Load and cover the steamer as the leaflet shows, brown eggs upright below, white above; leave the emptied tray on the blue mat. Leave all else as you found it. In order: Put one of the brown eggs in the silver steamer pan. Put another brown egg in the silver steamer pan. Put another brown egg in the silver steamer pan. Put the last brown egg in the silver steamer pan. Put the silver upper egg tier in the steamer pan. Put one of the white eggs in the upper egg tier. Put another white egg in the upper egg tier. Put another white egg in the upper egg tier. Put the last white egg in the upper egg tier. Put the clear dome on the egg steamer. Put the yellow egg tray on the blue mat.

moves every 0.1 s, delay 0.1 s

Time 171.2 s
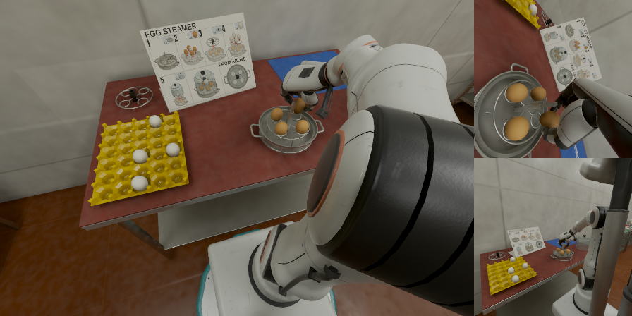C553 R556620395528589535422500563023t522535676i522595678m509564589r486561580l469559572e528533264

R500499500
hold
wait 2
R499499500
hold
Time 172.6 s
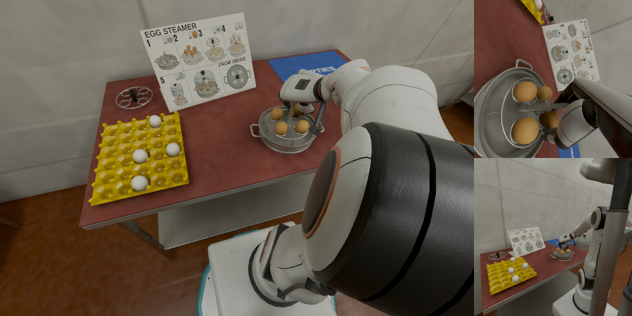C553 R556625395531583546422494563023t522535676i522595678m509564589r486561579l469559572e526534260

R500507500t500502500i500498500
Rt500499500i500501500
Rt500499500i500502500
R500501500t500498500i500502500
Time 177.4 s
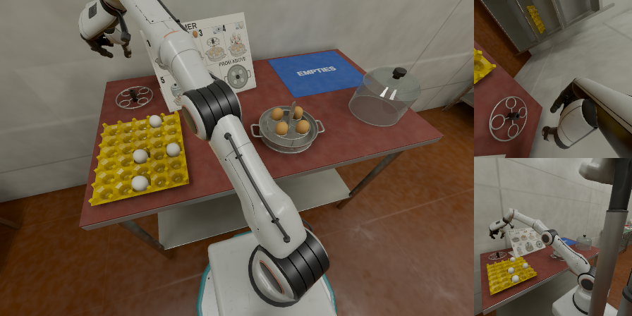C553 R392594433491586550401496489022t521536677i522597678m509561605r486557593l470555584e486575331

R492537503
R498537501500498501500
R501536500
R502540500
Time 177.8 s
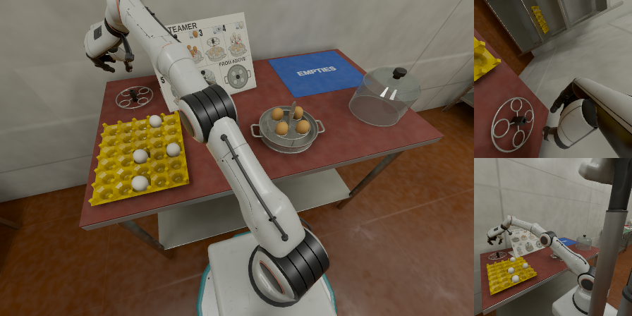C553 R388610434489586549401496486022t521536677i522597678m509561605r486557593l470555584e488572330

R502534499
R502524499501499500500
R502511499
hold
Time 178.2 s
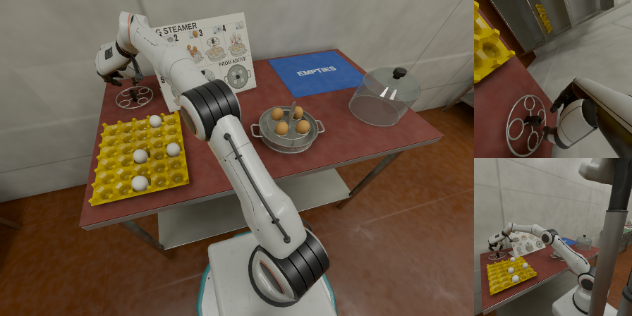C553 R388624434489586550401496485022t521536677i522597678m509561605r486557593l470555584e489570328

hold
hold
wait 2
R502498499
hold
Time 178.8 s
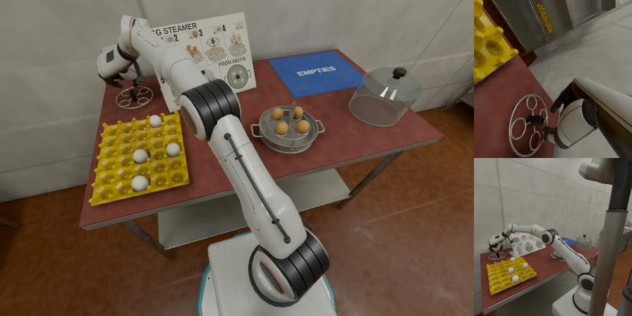C553 R388624434489586550401496485022t521536677i522597678m509561605r486557593l470555584e489569328

R502498499
hold
hold
R502505500
R502512500
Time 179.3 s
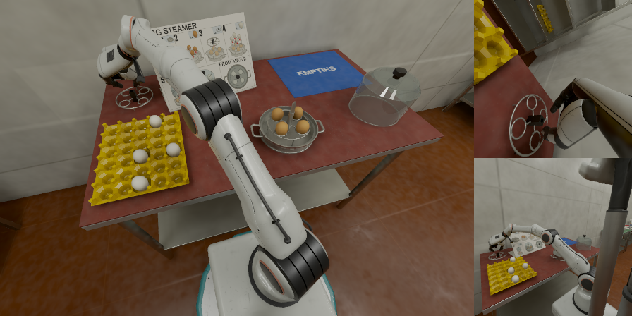C553 R388625434489586550401496485022t521536677i522597678m509561605r486557593l470555584e489569328

R502516500
R502514500t500504500i499498500
R502512499t500509500i500492500
R501510499t500512500i500488500
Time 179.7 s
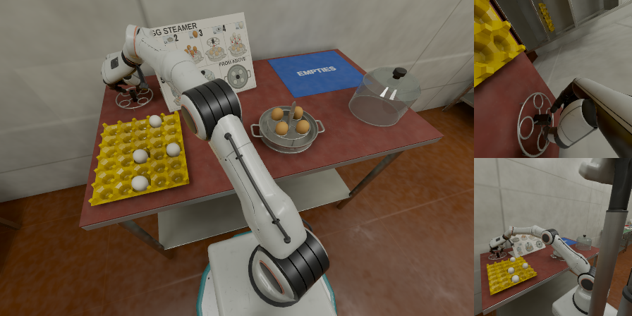C553 R389631434489586550401496485016t521540677i521595678m509561605r486557593l470555584e489569328

R501505499t500507500i501491500
Rt500504499i500496499m500500499
Rt501508497i501493497m500500496r500501496l500501497
Rt502513496i502488496m500500495r500500496l501500496
